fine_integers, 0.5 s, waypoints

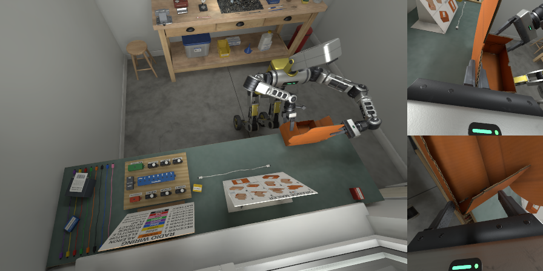R 422 -92 949, 59 13 -80, 81 -14 57, 94. L 547 115 1028, -1 -90 -43, -100 3 -4, 3. Base. Camera 840 -761 1941, -39 5 -92, 14 99 0
42191,-9205,94885,20147,18165,7885,9402,54747,11487,102767,14880,-15758,9827,269,0,0,0

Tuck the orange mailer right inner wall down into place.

42621,-6445,93741,20725,20618,5916,8215,54288,11336,102654,14765,-15860,9864,328,2,0,3
